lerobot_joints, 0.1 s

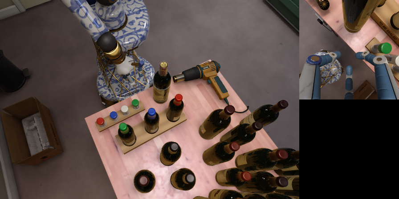R joints 72 32 59 140 147 -11 -97, 416 -29 78, 31 27 -91, 35 -92 -16, 41, tips 0 -32 146, 23 14 145, -23 13 145. Torso joints 476. Base. Camera 864 -159 921, -36 16 -92, 43 90 -1
{"j1.pos": 72.1, "j2.pos": 32.4, "j3.pos": 59.3, "j4.pos": 140.0, "j5.pos": 146.5, "j6.pos": -11.2, "j7.pos": -96.8, "grip.pos": 29, "thumb_x.pos": 0.0, "thumb_y.pos": -32.4, "thumb_z.pos": 145.5, "index_x.pos": 23.2, "index_y.pos": 13.7, "index_z.pos": 144.9, "middle_x.pos": -23.2, "middle_y.pos": 13.4, "middle_z.pos": 144.9, "t1.pos": 476.4, "forward.pos": 0.0, "left.pos": 0.0, "turn_left.pos": 0.0}

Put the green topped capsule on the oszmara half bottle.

{"j1.pos": 86.0, "j2.pos": 44.8, "j3.pos": 66.9, "j4.pos": 135.3, "j5.pos": 140.1, "j6.pos": -14.6, "j7.pos": -98.5, "grip.pos": 36, "thumb_x.pos": 0.0, "thumb_y.pos": -33.8, "thumb_z.pos": 146.9, "index_x.pos": 29.0, "index_y.pos": 16.7, "index_z.pos": 147.0, "middle_x.pos": -29.0, "middle_y.pos": 16.7, "middle_z.pos": 147.0, "t1.pos": 476.0, "forward.pos": 0.0, "left.pos": 0.0, "turn_left.pos": 0.0}
